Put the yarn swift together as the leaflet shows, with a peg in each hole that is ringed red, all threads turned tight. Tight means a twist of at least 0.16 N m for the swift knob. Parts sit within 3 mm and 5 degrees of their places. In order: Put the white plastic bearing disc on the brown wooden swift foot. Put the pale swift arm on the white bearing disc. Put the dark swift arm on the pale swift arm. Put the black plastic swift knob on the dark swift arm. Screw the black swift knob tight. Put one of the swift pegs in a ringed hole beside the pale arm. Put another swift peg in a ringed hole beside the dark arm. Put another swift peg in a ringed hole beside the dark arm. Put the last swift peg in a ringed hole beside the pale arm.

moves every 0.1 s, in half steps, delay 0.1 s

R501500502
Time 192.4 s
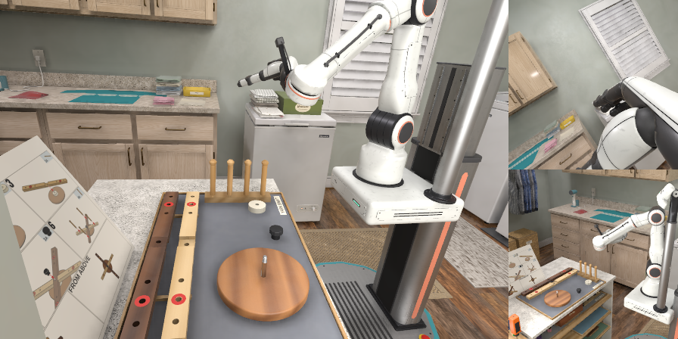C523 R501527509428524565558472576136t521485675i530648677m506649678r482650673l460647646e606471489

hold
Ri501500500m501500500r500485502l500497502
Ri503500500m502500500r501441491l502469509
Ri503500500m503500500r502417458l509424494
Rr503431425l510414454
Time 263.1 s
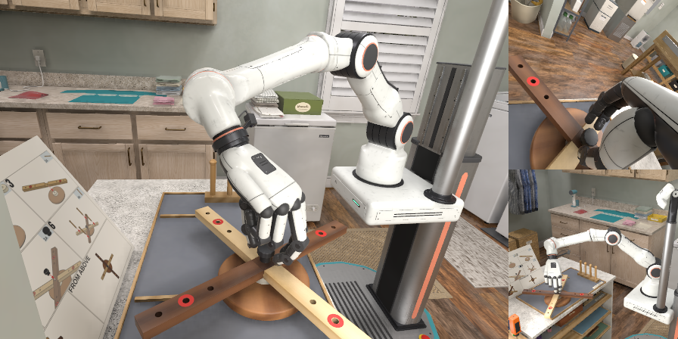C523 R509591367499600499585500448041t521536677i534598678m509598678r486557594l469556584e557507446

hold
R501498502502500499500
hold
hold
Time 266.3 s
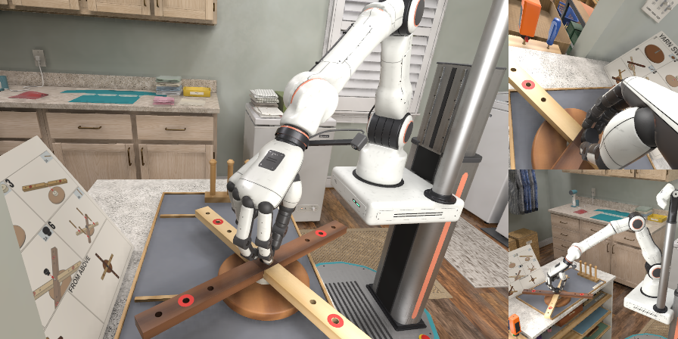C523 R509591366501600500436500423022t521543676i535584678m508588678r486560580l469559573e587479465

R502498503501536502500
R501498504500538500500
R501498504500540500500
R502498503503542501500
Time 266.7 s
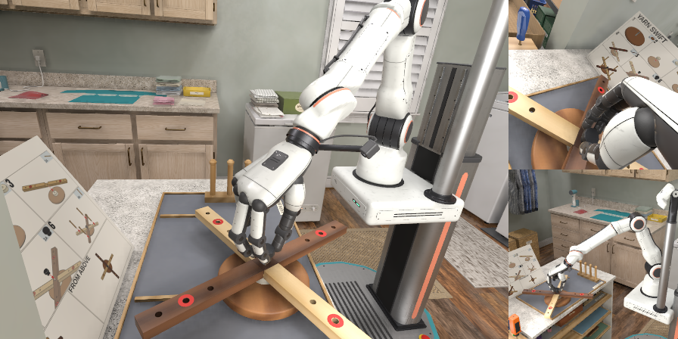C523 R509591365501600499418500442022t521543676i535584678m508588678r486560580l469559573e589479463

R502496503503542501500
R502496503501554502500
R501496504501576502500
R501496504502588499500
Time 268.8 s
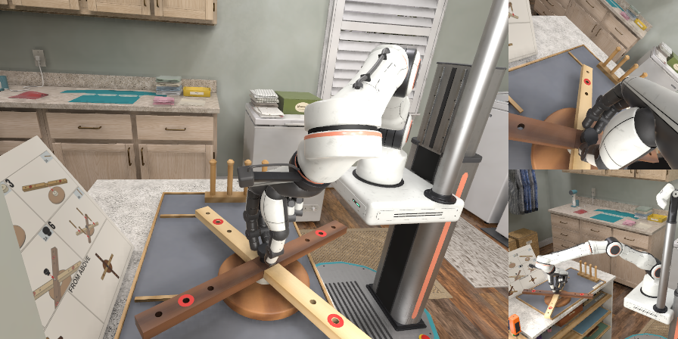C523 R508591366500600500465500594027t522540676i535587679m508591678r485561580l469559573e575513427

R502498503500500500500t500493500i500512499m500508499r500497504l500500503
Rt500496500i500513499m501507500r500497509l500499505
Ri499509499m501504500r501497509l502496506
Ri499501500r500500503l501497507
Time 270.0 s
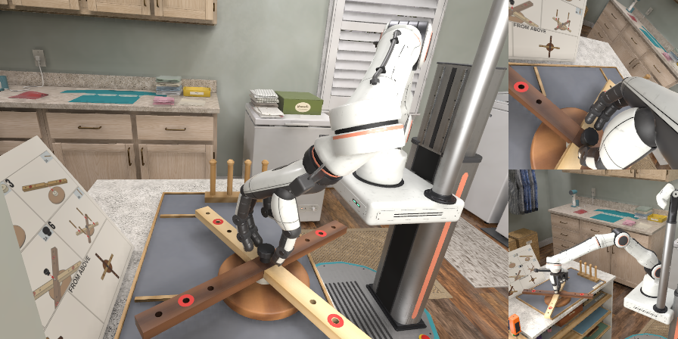C523 R508592366501600501422500563040t521536676i534598678m509597677r486557594l470556584e582499435

R503496501499408503500
R504496502497408502500
R505496504496408501500
R505494504497414499500
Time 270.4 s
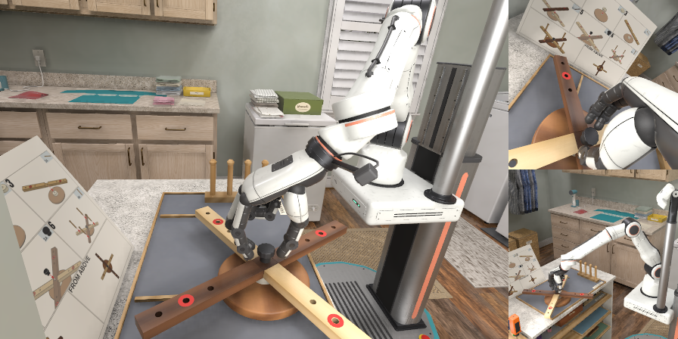C523 R509592366501600501401501489040t521536676i534598678m509597677r486557594l470556584e589483455

R504494502498434501500
R501494502497450502500
R501498502496460501500
R501496504497460499500
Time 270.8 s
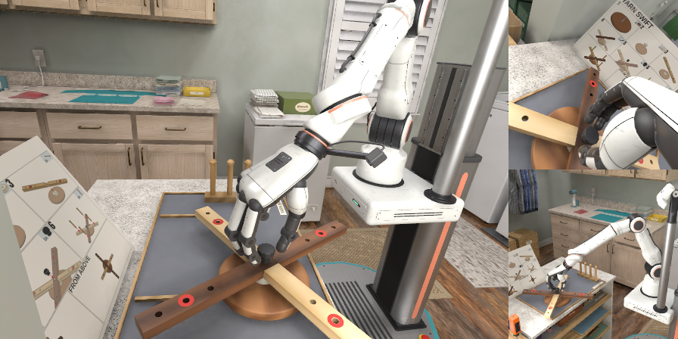C523 R509592366500600502412500452040t521536676i534598678m509597677r486557594l470556584e590480461

R502496503499460498500
R501496502497464499500
R501496502497466499500
R499496503497466499500
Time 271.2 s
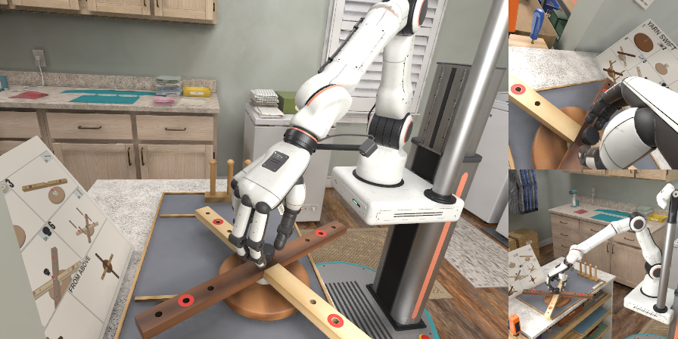C523 R510592366500600501432501427040t521536676i534598678m509597677r486557594l470556584e588479464

R499496503497468499500
R499496503497468499500
R501496502499468498500
R501496502499464498500
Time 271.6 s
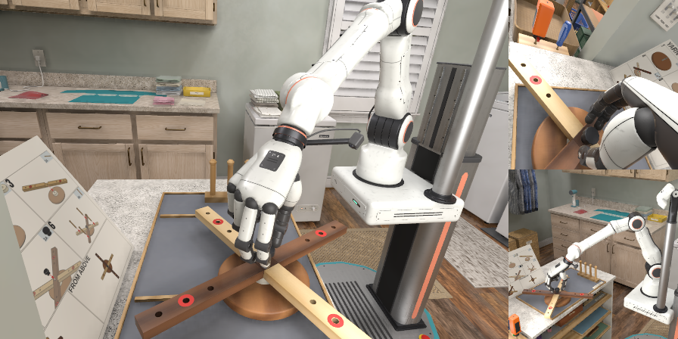C523 R509591366499600501452501412040t521536676i534598678m509597677r486557594l470556584e585480465

R501498502499460498500
R499496503497458499500
R499496503497458499500
R499496503499452498500
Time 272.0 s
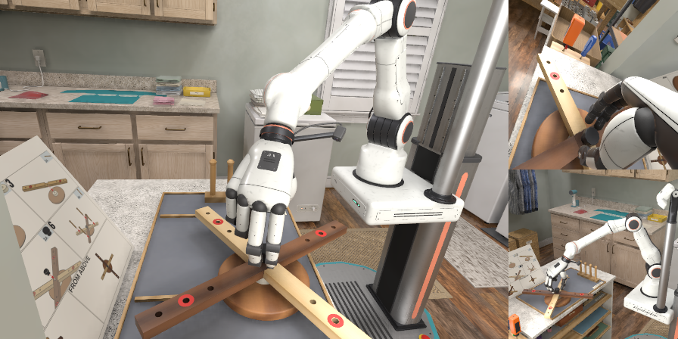C523 R509591366499600501481500402040t521536676i534598678m509597677r486557594l470556584e580482464

R501498502501440497500
R499498503499428498500
R498498504499422498500
R501498504501416497500
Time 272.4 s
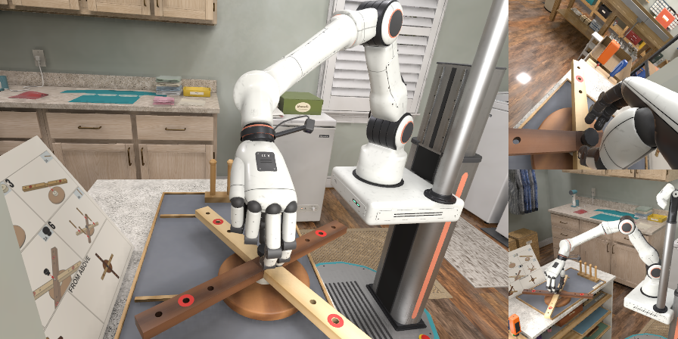C523 R509591366498600500533500405040t521536676i534598678m509597677r486557594l470556584e570490458

R501500504502414496500
R498498504502416496500
R499498503502422496500
R501500502503448498500
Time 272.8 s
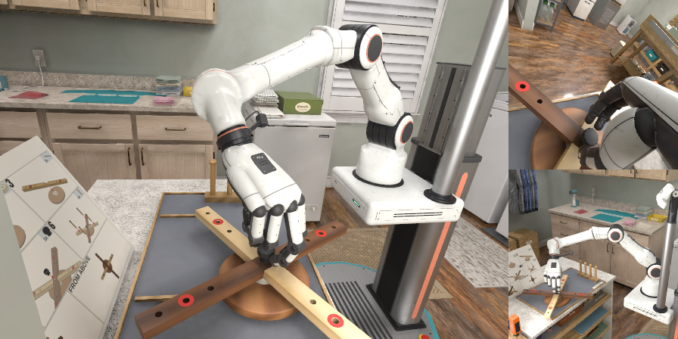C523 R509591367499600499582500443040t521536676i534598678m509597677r486557594l470556584e558506447

hold
hold
hold
Rm500499500
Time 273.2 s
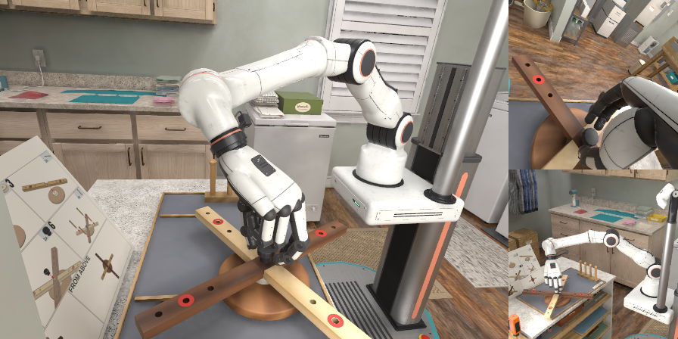C523 R509591367500600500587500450040t521536676i534598678m509597677r486557594l470556584e556510445

R502496503t500504500i500496500m500496500
hold
Rm500496500
R502498503t500503500i500496500m500496500
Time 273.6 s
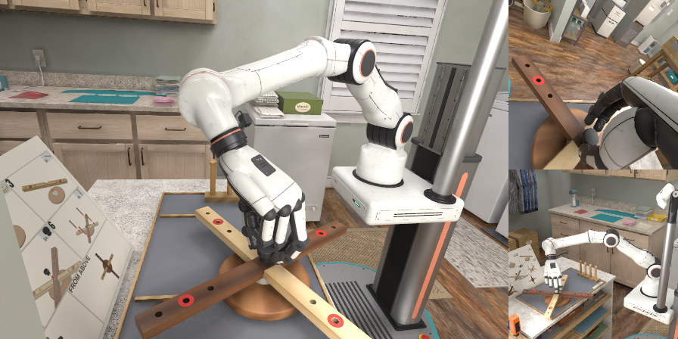C523 R509591367500600500587500450034t521539676i534594678m509594677r486557594l470556584e556510445

Rt500503500m500496500
Rt500498500i500496500m500496500
Ri500496500m500501500
Ri500496500m500501500
R502498503499504498500i500496500
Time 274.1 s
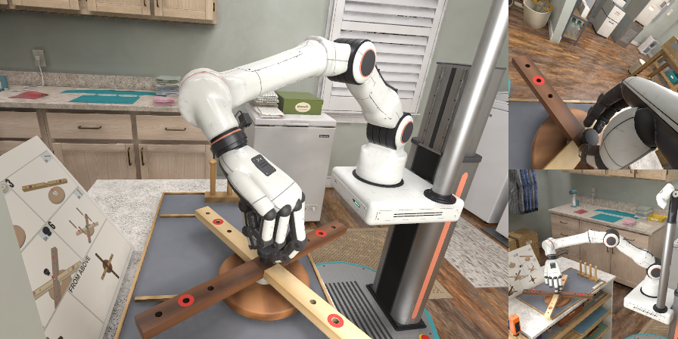C523 R509591367500600501587500450030t521538676i534589678m509591678r486557594l470556584e556509445

R502498503499532498500i500496500
R501498502500562500500i500496500
R503496501498576501500t501501500i500501500
R503496501497584502500t501512498i499497499m500495499r500500498l500500499
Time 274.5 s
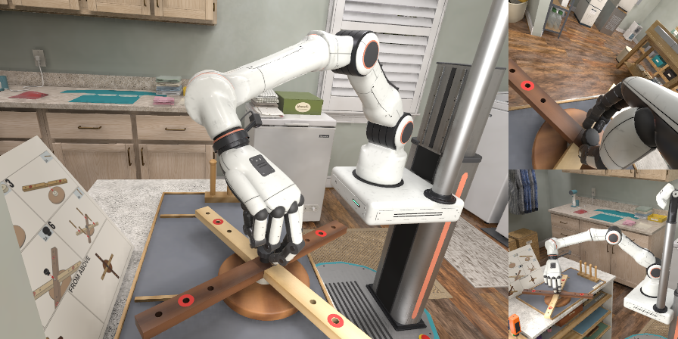C523 R509592367501600501573500431029t521538676i534585678m509591678r486557594l470556584e559503449

R501494502498586504500t502524494i498491497m500489496r500500496l500500496
R502494503498584504500t503532490i497485495m499485494r500500496l501500496
R503494501497582502500r500500496l501501496
R501494502498570504500t504531489i497483494m499483493r500500496l501501496
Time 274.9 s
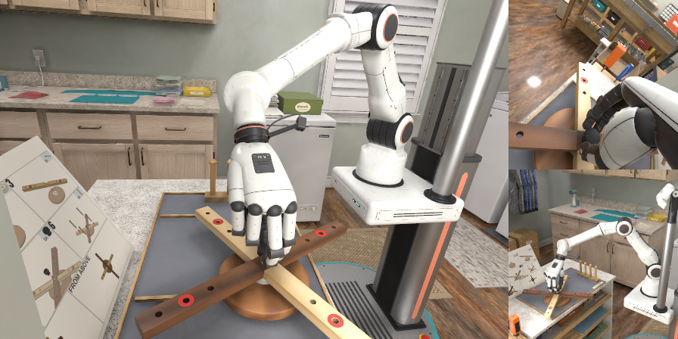C523 R510592367502600501511501401023t521543676i534584678m509590678r486557590l470556581e575486461

R501494502498556504500t504530490r500500496
R501494502498546504500r500501496l500501497
R501496504501544504500r500501496l500501497
R501496504502544503500
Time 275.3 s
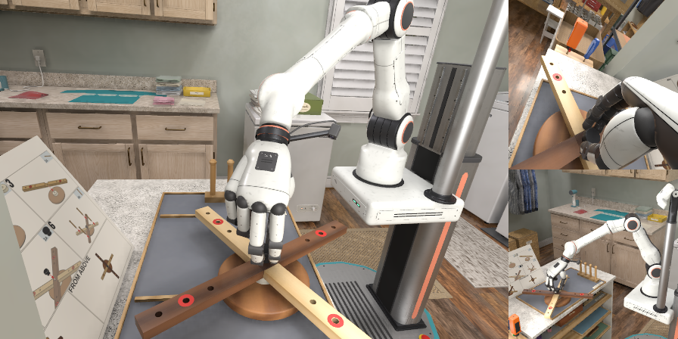C523 R510592366502600500468501405022t521544676i534584678m508590678r486557585l470558576e583481464

R501496504501538502500m500482493r499501497l500501497
R501496504499534503500
R501496504499532503500r499502498l500501498
R501496504501532502500
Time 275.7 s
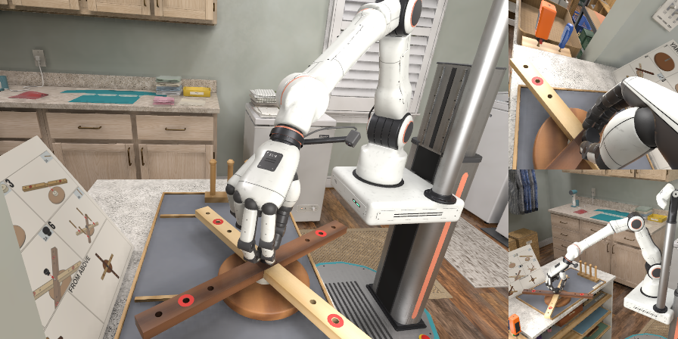C523 R510592366501600499443500418022t521544676i534584678m509590678r486558581l469559573e587479465

R501496504503532501500
R501496504501534502500r500502498
R501496504501536502500
R501496504503538501500
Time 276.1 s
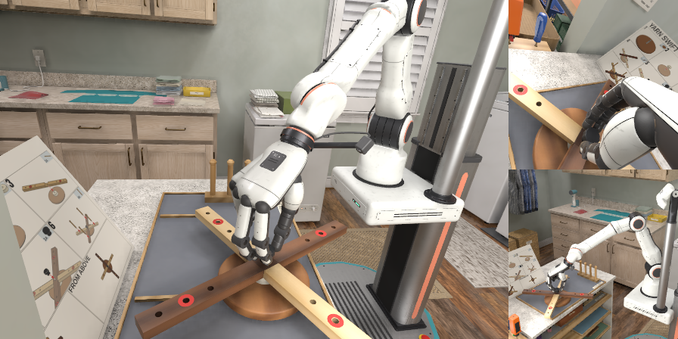C523 R509592366501600499424500435022t522544676i534584678m510590678r486560580l469559572e589479464

R501496504503540501500
R502496506502540503500
R500496507502542503500
R499496506503556501500
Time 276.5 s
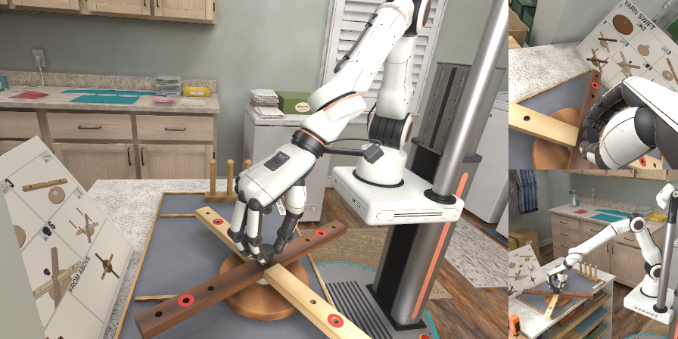C523 R509592366501600499408500460022t522544676i534584678m510590678r486561579l469559572e590480460

R499496506502578499500
R501494504503588501500
R501494504503592501500
R499494503503590501500
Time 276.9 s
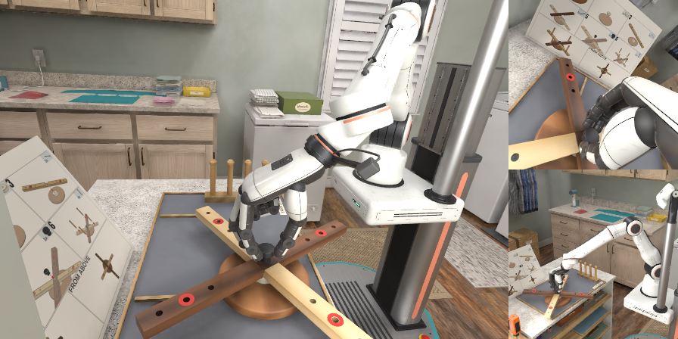C523 R509592366501600499400501509022t523544676i534584678m510590678r486561579l469559572e589484452

R502494503502590499500
R502494503502586499500
R502494503503578498500
R501494502501572497500
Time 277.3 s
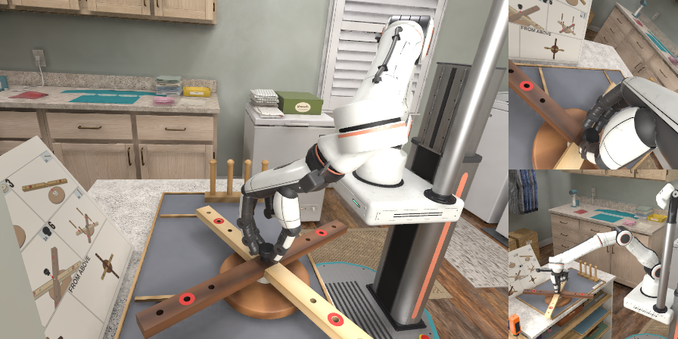C523 R508592366499600499429500571022t523543676i534584678m510590678r486561579l469559572e583498436

R502494503501562497500
R504494502501536497500
hold
hold
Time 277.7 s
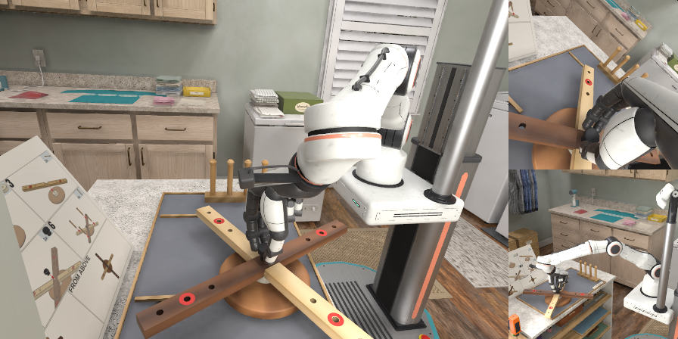C523 R508592367500600500466500594022t522544676i534584678m510590678r486561579l469559572e575513427

Rt501527491i497485495m499484493
Rt500512497i499493498m499493497
Rt500499500i500501500m500500501
Rt500499500m500501500
Rt500498500i499501500m500501500
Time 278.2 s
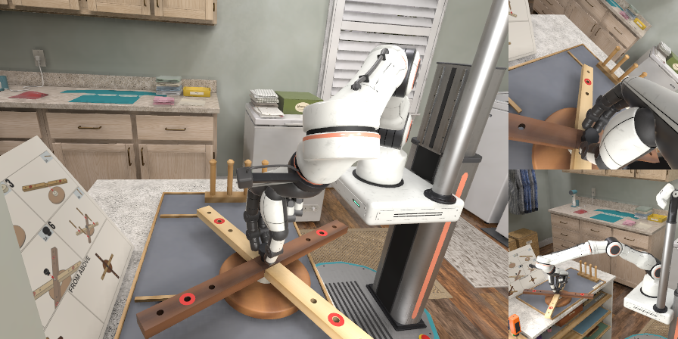C523 R508591366500600500466500594026t522542676i535586678m509592679r486561579l469559572e575513427

Rt500498500i499501500m500501499
Rt500496500i499503499m500503499
Rt500494500i500511499m500507499r500498506l501498505
Rt499496500i499512499m500506499r500498505l500498504
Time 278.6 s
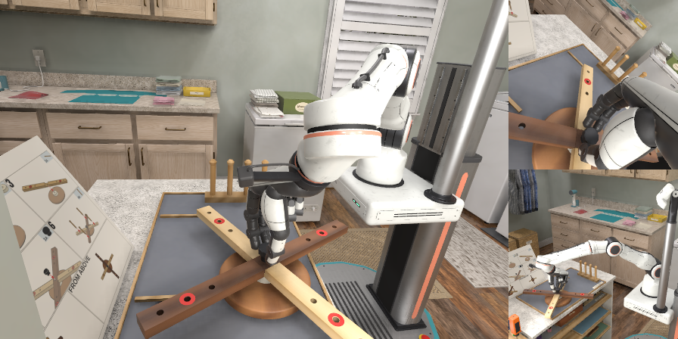C523 R508591366501600500466500594034t522538676i534591678m509596678r486560581l469559573e575513427

Ri499508500m500502500r500497510l501497508
Ri499501500m500499500l500499505
R501500502r500500505l500500504
Ri500498500m500499500r500500503l501500502
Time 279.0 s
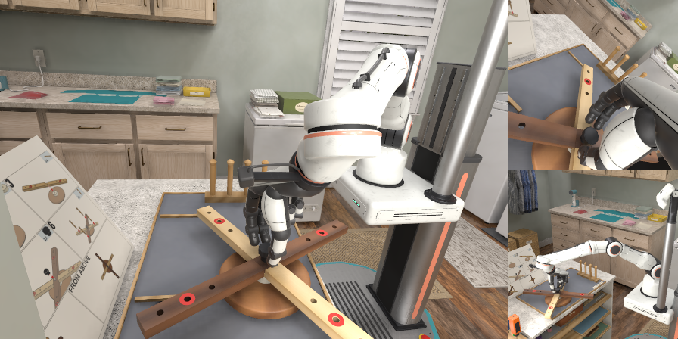C523 R508591366501600500465500594041t521536676i533598678m509598678r486557590l469556581e575513427

R501500502500478500500r500500503l501499503
R502498503500446500500l501500502
R504494502498428501500r500500502l500500502
R504494502498420501500
